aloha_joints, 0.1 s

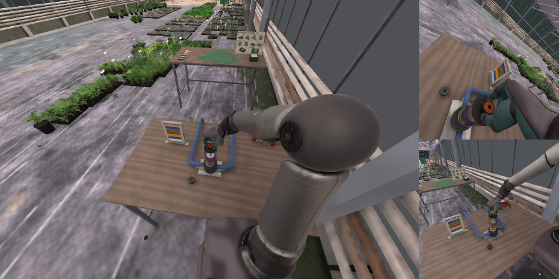R joints -12 17 1 111 -131 -39 91, 465 192 224, 0 0 -100, 42 91 0, 13, tips 15 28 124, 15 66 125, 7 45 63, -10 42 56, -22 41 51. Torso joints 745. Base. Camera 20 161 778, 66 5 -75, 8 -100 0
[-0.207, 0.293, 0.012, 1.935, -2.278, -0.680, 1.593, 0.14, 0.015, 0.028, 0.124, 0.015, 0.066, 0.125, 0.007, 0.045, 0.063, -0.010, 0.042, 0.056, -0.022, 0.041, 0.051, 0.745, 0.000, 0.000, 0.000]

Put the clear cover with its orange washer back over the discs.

[-0.170, 0.327, 0.057, 1.951, -2.248, -0.638, 1.544, 0.00, 0.017, 0.048, 0.117, 0.018, 0.045, 0.118, 0.007, 0.045, 0.063, -0.011, 0.042, 0.056, -0.022, 0.041, 0.051, 0.744, 0.000, 0.000, 0.000]
